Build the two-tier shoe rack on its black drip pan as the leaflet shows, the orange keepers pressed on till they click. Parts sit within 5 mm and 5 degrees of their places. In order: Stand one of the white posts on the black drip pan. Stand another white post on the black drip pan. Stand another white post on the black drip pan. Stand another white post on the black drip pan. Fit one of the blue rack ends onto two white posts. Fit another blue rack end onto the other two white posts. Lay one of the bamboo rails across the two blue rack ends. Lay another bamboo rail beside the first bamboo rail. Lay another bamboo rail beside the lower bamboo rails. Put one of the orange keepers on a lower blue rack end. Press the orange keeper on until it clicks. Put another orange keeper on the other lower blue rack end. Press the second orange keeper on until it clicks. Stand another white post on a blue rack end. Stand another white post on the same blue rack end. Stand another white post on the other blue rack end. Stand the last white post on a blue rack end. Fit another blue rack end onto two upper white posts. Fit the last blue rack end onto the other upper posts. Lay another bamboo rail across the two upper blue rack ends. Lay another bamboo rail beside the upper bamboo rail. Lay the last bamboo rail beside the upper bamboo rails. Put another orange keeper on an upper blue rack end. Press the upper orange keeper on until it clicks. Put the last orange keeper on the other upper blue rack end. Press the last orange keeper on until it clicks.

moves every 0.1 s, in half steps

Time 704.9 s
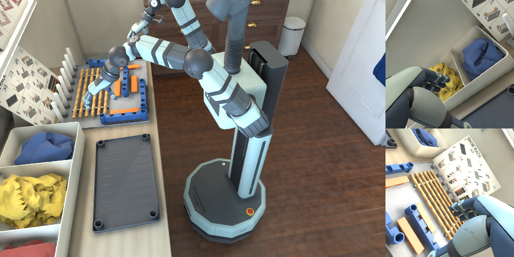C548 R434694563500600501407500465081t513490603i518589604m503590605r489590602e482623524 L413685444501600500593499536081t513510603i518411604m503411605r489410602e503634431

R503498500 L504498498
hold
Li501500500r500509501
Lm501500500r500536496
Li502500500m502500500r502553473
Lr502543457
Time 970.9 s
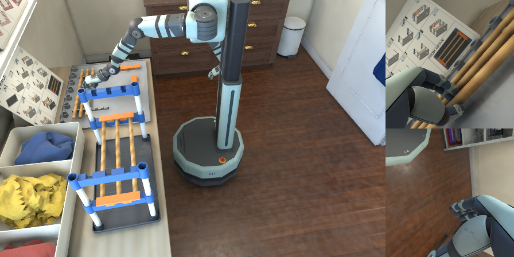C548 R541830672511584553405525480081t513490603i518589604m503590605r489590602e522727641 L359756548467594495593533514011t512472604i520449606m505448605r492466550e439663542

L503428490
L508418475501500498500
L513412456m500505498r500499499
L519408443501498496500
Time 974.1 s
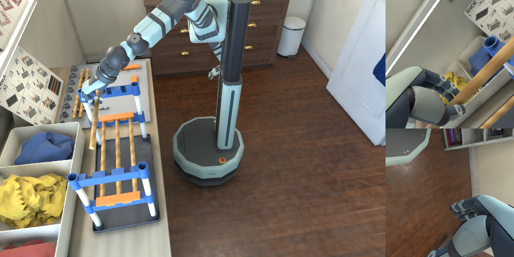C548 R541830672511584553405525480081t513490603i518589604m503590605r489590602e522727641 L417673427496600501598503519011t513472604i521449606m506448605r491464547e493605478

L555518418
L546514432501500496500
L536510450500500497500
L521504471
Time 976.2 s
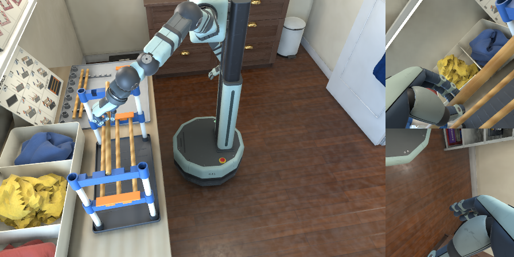C548 R541830672511584553405525480081t513490603i518589604m503590605r489590602e522727641 L427679413500600506597498523011t513472604i521449606m506448605r491464547e494615470

L504512495502500501500
L501506498500500500500
L502506501498500499500
L500508503496500499500
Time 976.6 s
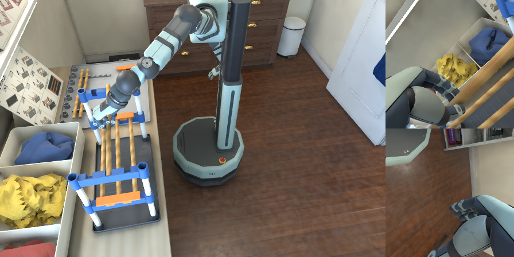C548 R541830672511584553405525480081t513490603i518589604m503590605r489590602e522727641 L427682412501600506597498523011t513472604i521449606m506448605r491464547e494617469

L502512504493500499500
L502512504493500499500
L502508507496500499500
hold
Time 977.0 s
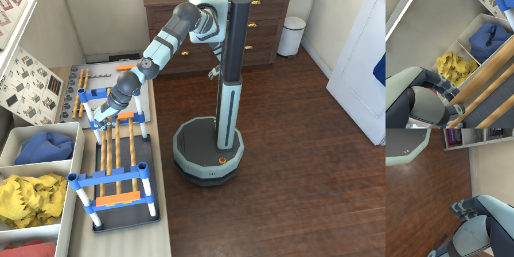C548 R541830672511584553405525480081t513490603i518589604m503590605r489590602e522727641 L427684412501600502597498523011t513472604i521449606m506448605r491464547e493616470

hold
hold
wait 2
Lt501491497i499505498m499503499
L500496503t500498500i500501500m500501500
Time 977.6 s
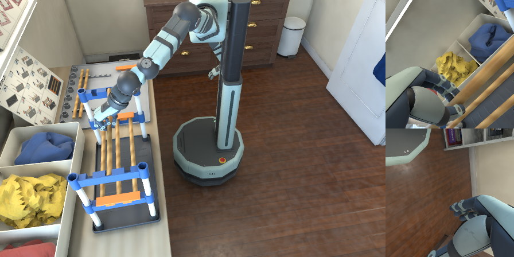C548 R541830672511584553405525480081t513490603i518589604m503590605r489590602e522727641 L427684412501600502597498523012t512473604i521449605m506448605r491464547e493616470

L500494503t500501500i500499500m500499500
L502490504
L502478504t500501500i500499500m500499500
L502468504i500499500m500499500
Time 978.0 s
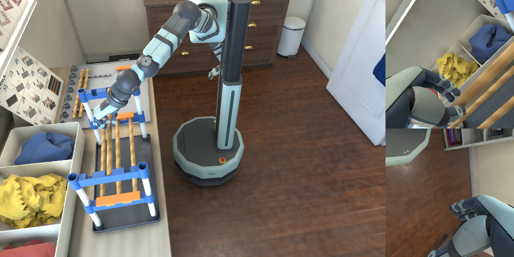C548 R541830672511584553405525480081t513490603i518589604m503590605r489590602e522727641 L427682412501600502597498523015t512474605i521447606m506447605r491464547e493615470

L497464510t500503500i500495500m500496500r500501502
L489466522t500505500i500494500m500495500r500501504
L477474546499500502500i499495500r501502505
L467484568499502504500r501501505
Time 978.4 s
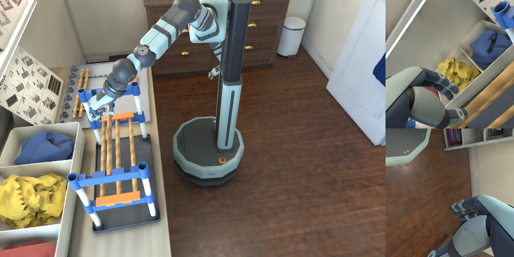C548 R541830672511584553405525480081t513490603i518589604m503590605r489590602e522727641 L424676418501600502597499523025t512479605i520442606m506442605r492466551e493610474

L454486587498502506500r500501505
L448484597498502506500r500500503
L446484603498502506500r500500502
L447486602499502507500
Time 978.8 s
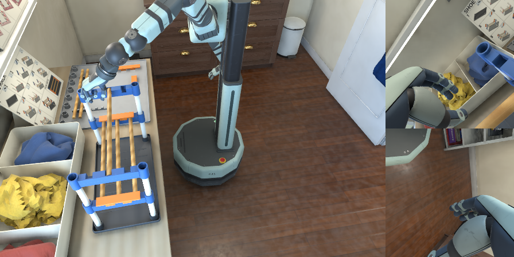C548 R541830672511584553405525480081t513490603i518589604m503590605r489590602e522727641 L413673438496600500598504522026t512479605i520441606m506442605r492466555e491601483

L447490602499502507500
L448496600498500506500
L447504602498502506500
L447512599499502507500
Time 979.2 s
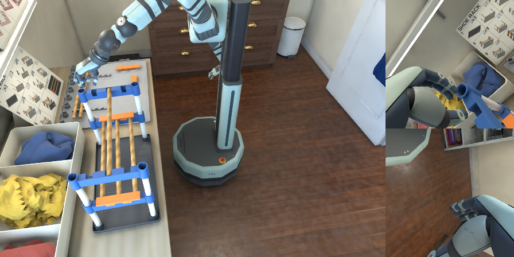C548 R541830672511584553405525480081t513490603i518589604m503590605r489590602e522727641 L401674458492600499598508521026t512479605i520441606m506442605r492466555e486596493

L448526597499502507500
L452542593499502507500
L456556588498502506500
L458564582498502506500
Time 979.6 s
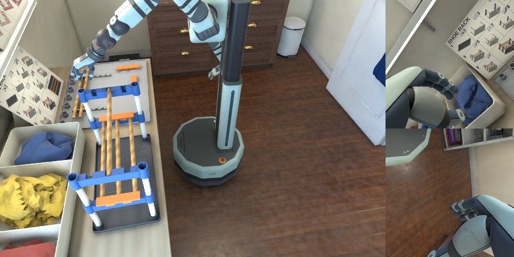C548 R541830672511584553405525480081t513490603i518589604m503590605r489590602e522727641 L391683477487599498597513519026t512479605i520441606m506442605r492466555e477597500

L461570579499502507500
L461572579499502507500
L459570578499500507500
L459568578499500507500
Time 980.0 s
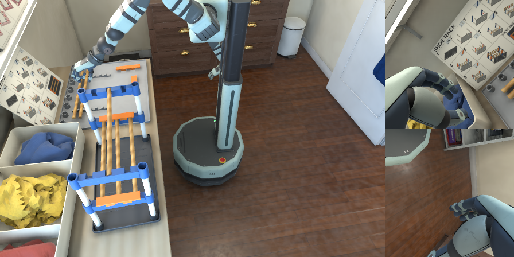C548 R541830672511584553405525480081t513490603i518589604m503590605r489590602e522727641 L382698493483598497597517519026t512479605i520441606m506442605r492466555e464603506

L461568579498502509500
L461568579496502507500
L461570579498502506500
L459570578499502507500
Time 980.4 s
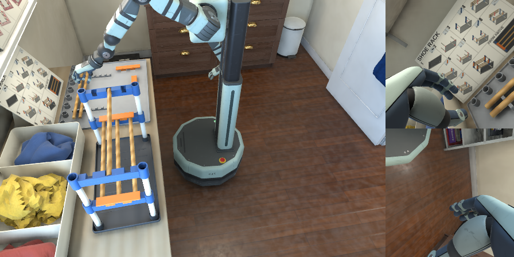C548 R541830672511584553405525480081t513490603i518589604m503590605r489590602e522727641 L373713509478597496596522517026t512479605i520441606m506442605r492466555e452614515

L459570578499502507500
L459570578499500507500
L462568577499500507500
L462570577499502507500
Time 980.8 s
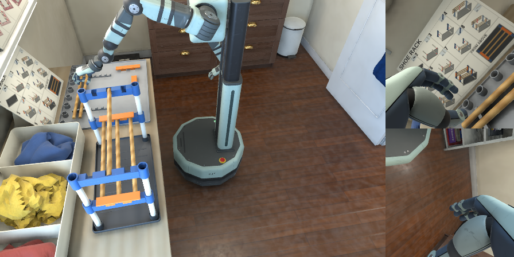C548 R541830672511584553405525480081t513490603i518589604m503590605r489590602e522727641 L364728525474596496595527516026t512479605i520441606m506442605r492466555e442629525

L460568576499502507500
L460568576499502507500
L461566572498500506500
L465562567498500506500
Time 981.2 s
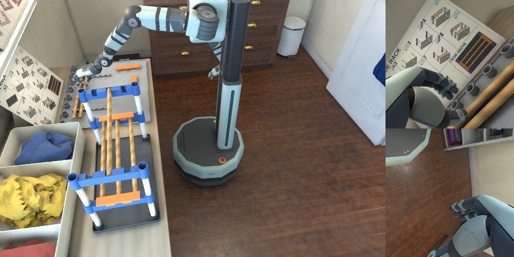C548 R541830672511584553405525480081t513490603i518589604m503590605r489590602e522727641 L355742540470595495594531515026t512479605i520441606m506442605r492466555e438648535

L475546552
L483530536499502504500
L491512514
L499504502500500503500
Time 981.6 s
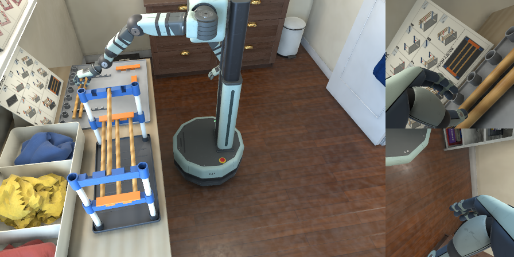C548 R541830672511584553405525479081t513490603i518589604m503590605r489590602e522727641 L351748547468594494593533514026t512479605i520441606m506442605r492466555e438660540

hold
hold
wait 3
L503498497
hold
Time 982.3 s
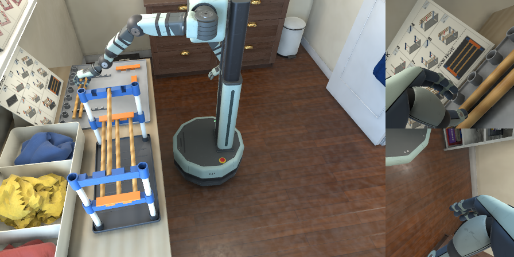C548 R541830672511584553405525480081t513490603i518589604m503590605r489590602e522727641 L351748546467594494593533514026t512479605i520441606m506442605r492466555e438660540

hold
L501498498
hold
L501506498t501497500i500503500m499501500
L501518498t501493499i500505499m499503499r500500499
L503528500t500499500i500502500m500502500r500499500
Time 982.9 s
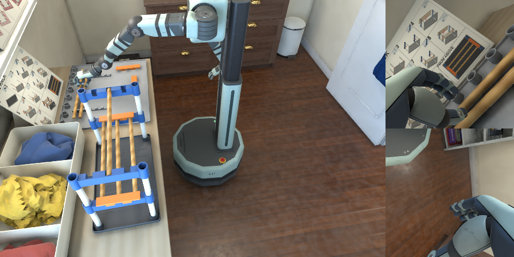C548 R541830672511584553405525479081t513490603i518589604m503590605r489590602e522727641 L351750546467594494593533514021t513477604i520444605m505443605r492466555e438662540

L503534500r500500501
L503532500i500499500r500500501
L504530498
L503522500t500501500
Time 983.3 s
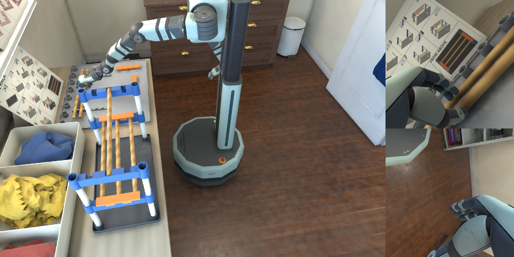C548 R541830672511584553405525479081t513490603i518589604m503590605r489590602e522727641 L351756546467594494593533514021t512478605i520444605m506444605r492466556e439670540

L503516500
L501508498
hold
hold
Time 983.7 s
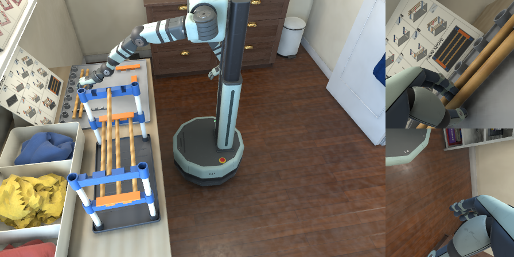C548 R541830672511584553405525479081t513490603i518589604m503590605r489590602e522727641 L351759546467594494593533514022t512478605i520444605m506444605r492466556e440673541

hold
Lt500498500i500501500m500502500
Lt500495500i500505500m500505500
Lt500495500m500505500
Lt500495500i500505500m500505500
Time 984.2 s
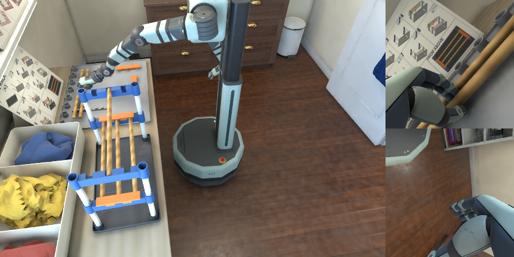C548 R541830672511584553405525480081t513490603i518589604m503590605r489590602e522727641 L351759546467594494593533514015t512474605i520447605m506447606r492466556e440673541

L503500500t500495500i500501500m500500499
Lt500497499i500502499m500502499
Lt501493497i499504498m499504498r500500498
Lt501489496i499507498m499507497
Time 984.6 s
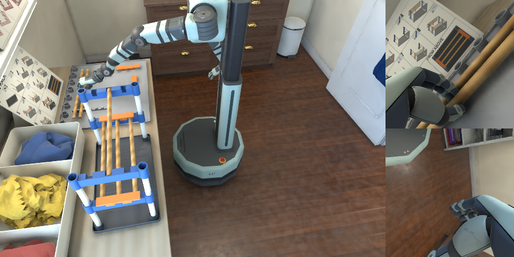C548 R541830672511584553405525480081t513490603i518589604m503590605r489590602e522727641 L351759546467594494593533514012t513472604i520448605m505447605r492466555e440673541

Lt501489496m499507497r500500497
hold
Lr500500498
Li499507498r500500498
Lr500500498
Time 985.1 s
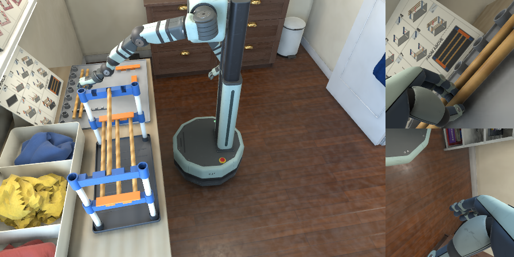C548 R541830672511584553405525480081t513490603i518589604m503590605r489590602e522727641 L351759546467594494593533514011t512472604i520448605m505448605r492466552e440673541

L503494500
L503474500t501490497r500500498
L503452497
L503430490
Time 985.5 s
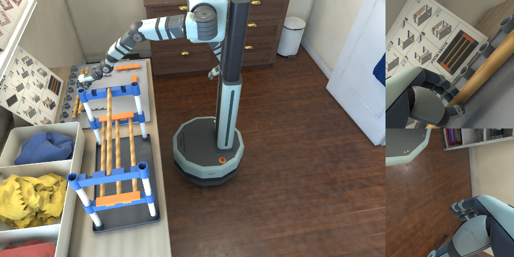C548 R541830672511584553405525479081t513490603i518589604m503590605r489590602e522727641 L351753546467594494593533514011t512472604i520449605m505448605r492466549e439668540

L511422481501500498500t501489497m500506498r500499498
L518414463500500497500
L526412444501500496500
L529410433501500493500
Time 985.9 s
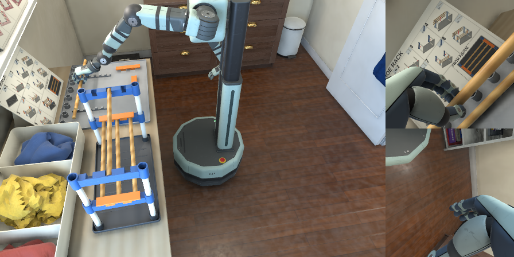C548 R541830672511584553405525480081t513490603i518589604m503590605r489590602e522727641 L354738539469595495594532514012t512473604i520449605m505449605r492465548e438647535

L532410430501500493500m500505498r500499499
L533410432501500493500
L533410432501500493500
L532410430501498493500
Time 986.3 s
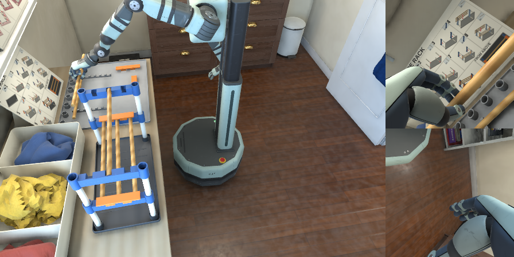C548 R541830672511584553405525480081t513490603i518589604m503590605r489590602e522727641 L362717524474596495595527515012t512473604i520449605m505449605r492464547e443626526

L532410430502498494500
L532412430502500494500
L532412430499500494500
L532410430499500494500
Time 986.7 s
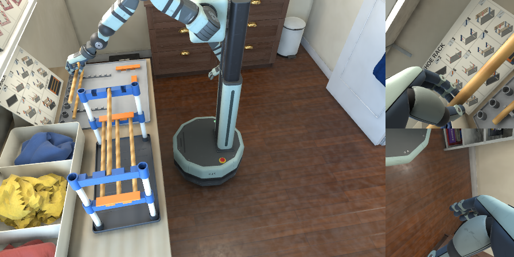C548 R541830672511584553405525480081t513490603i518589604m503590605r489590602e522727641 L368699509478597496596523516011t512473604i520449605m505449605r492464547e453611517

L532410433501500493500
L532412430501498493500
L532416427501498493500
L537422421502498494500
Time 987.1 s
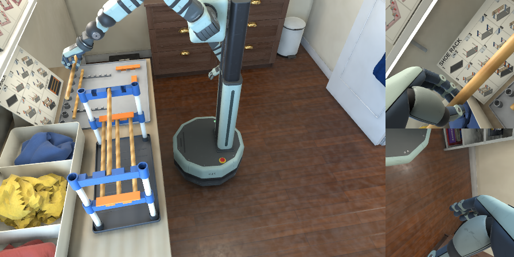C548 R541830672511584553405525480081t513490603i518589604m503590605r489590602e522727641 L374682494483598497597518517011t512473604i520449605m505449605r492464547e465601510

L538428417502500494500
L540440411501500493500
L544450406501500493500
L546462401501498493500
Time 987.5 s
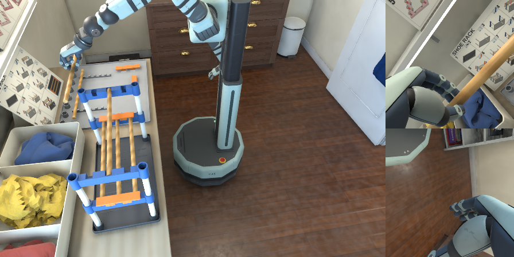C548 R541830672511584553405525480081t513490603i518589604m503590605r489590602e522727641 L383670476487599498598513517011t512473604i520449605m505449605r492464547e475597501

L547470399501498493500
L549484397501498493500
L549494397499500494500
L547506396499500494500
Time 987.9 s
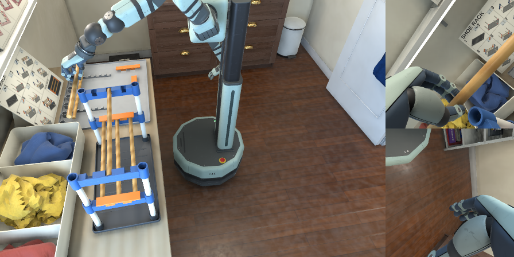C548 R541830672511584553405525480081t513490603i518589604m503590605r489590602e522727641 L393668454492600498598508518011t512473604i520449605m505449605r492464547e481599492

L547512396502498494500
L549516397502498494500
L547516399499500494500
L547518399499500494500
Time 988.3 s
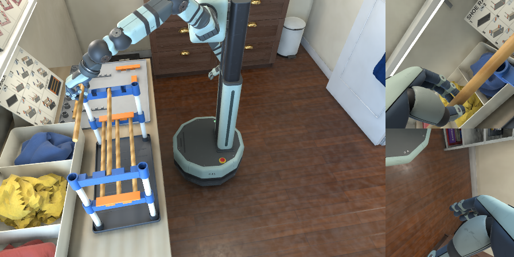C548 R541830672511584553405525480081t513490603i518589604m503590605r489590602e522727641 L401671435496600499598504518011t512473604i520449605m505449605r492464547e483607481

L546518401499498494500
L545516405501498496500
L541514412501500496500
L532510433501500496500
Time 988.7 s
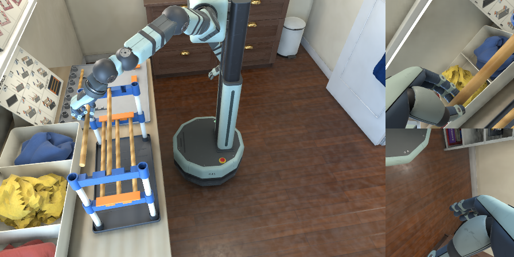C548 R541830672511584553405525480081t513490603i518589604m503590605r489590602e522727641 L411675413500600500598500519011t512473604i520449605m505449605r492464547e483619471

L524506455
L512500479
hold
hold
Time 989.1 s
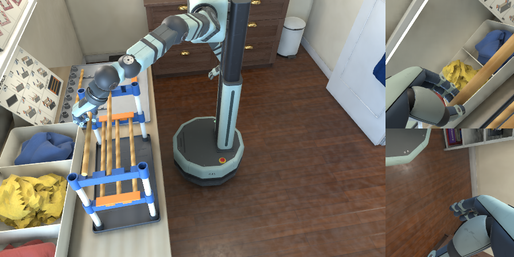C548 R541830672511584553405525480081t513490603i518589604m503590605r489590602e522727641 L413676408501600500598499519011t512473604i520449605m505449605r492464547e483626468

hold
hold
hold
L503498505
hold
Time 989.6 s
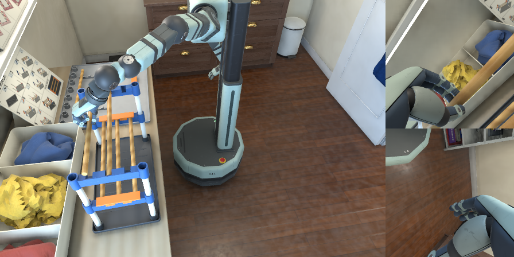C548 R541830672511584553405525480081t513490603i518589604m503590605r489590602e522727641 L413676408501600500598499519011t512473604i520449605m505449605r492464547e483625468

L502496507
hold
hold
hold
L503502505504498501500
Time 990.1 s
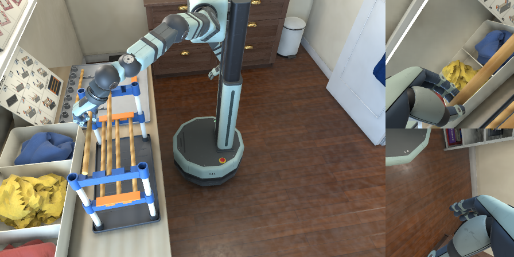C548 R541830672511584553405525480081t513490603i518589604m503590605r489590602e522727641 L413676409501600500598499519011t512473604i520449605m505449605r492464547e483625468

L502510507507496501500
L502518507509496502500
L503520503
L504518498504500501500
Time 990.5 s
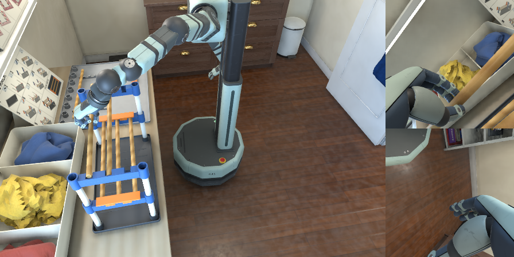C548 R541830672511584553405525480081t513490603i518589604m503590605r489590602e522727641 L414680410500600505598499521011t512473604i520449605m505449605r492464547e484627467

L504512495
L504508495500500500500t502488496m500504499
L503506500497500500500
L502508504496500499500
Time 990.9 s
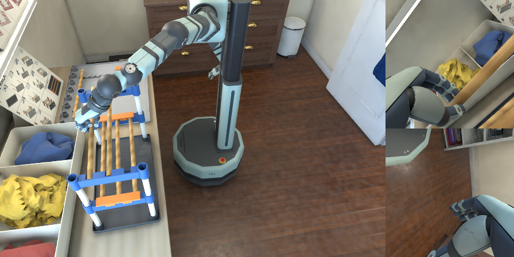C548 R541830672511584553405525480081t513490603i518589604m503590605r489590602e522727641 L414682408500600506598499521011t512473604i520449605m505448605r492464547e483629466

L501510506493500499500
L502508507493500499500
L502506507
L502502504497500500500
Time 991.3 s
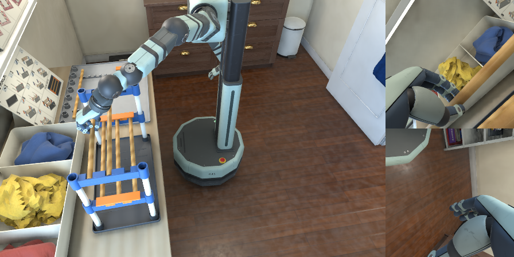C548 R541830672511584553405525480081t513490603i518589604m503590605r489590602e522727641 L414685409501600502598499521011t513472604i520449605m506448606r492464547e483627467

L502500504498500499500
hold
hold
Lt501491497i499505498
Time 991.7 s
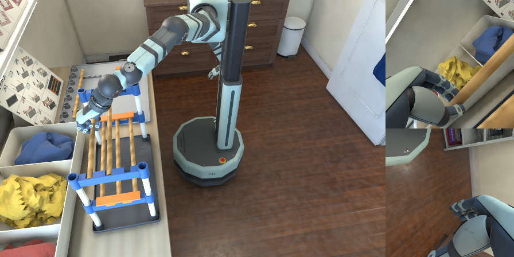C548 R541830672511584553405525480081t513490603i518589604m503590605r489590602e522727641 L414685409501600501598499521011t513472604i520449605m506448606r492464547e483627468

L502496501t500497499i500502499m500501499
Lt500501500i500499500m500499500
L502492501
L502478504i500499500m500499500
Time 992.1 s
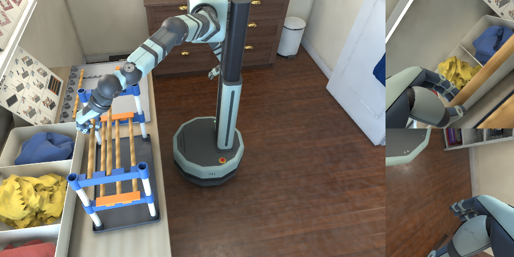C548 R541830672511584553405525480081t513490603i518589604m503590605r489590602e522727641 L414685409501600501598499521014t512474604i520448605m506447605r492464547e483627468

L501464506t500501500i500499500m500499500
L498450509499498502500t500503500i500497500m500496500r500500501
L492442516499498504500t500506500i500494500m500494500r500501504
L480448533498494509500i500495500r500502505
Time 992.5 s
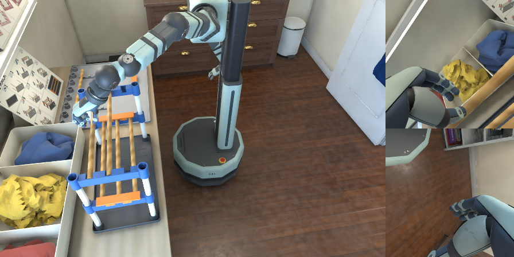C548 R541830672511584553405525480081t513490603i518589604m503590605r489590602e522727641 L412675410500600501598500522021t512477604i520444605m506443606r492465548e483623469

L471462544497492510500m500498500r500502505
L471474544497490510500r500501505
L478482536497492510500
L489490519
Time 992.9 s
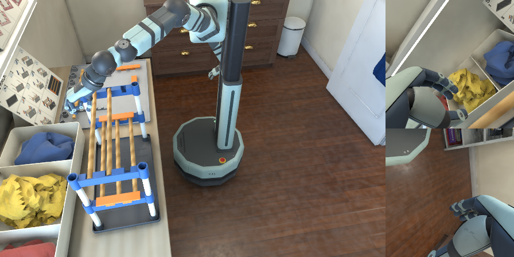C548 R541830672511584553405525480081t513490603i518589604m503590605r489590602e522727641 L406670418493600498596508528026t512480604i520441605m506441606r492467555e485613475

L496496507
hold
hold
B500499499
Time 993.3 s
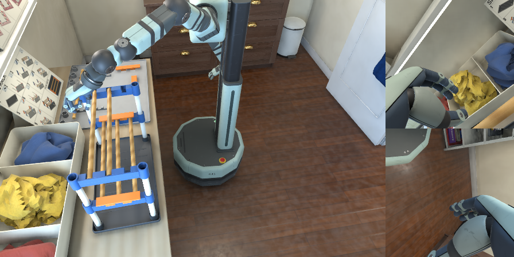C548 R541830672511584553405525480081t513490603i518589604m503590605r489590602e522727641 L406670418492600498596508528026t512480604i520441605m506441606r492466555e485613475

B501492490
B502479475
B502464457
B502451443
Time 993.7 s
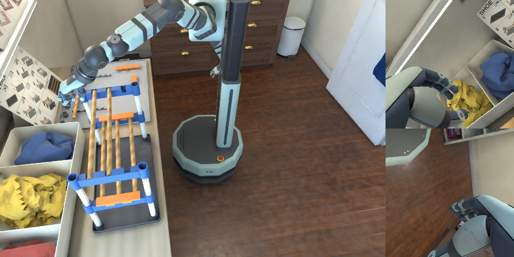C548 R546829677514584553404525486081t513490603i518589604m503590605r489590602e524727649 L395671432491600500597508522026t512480604i520441605m506441606r492466555e477612486

B503444434
B503441431
B502443433
B502451441
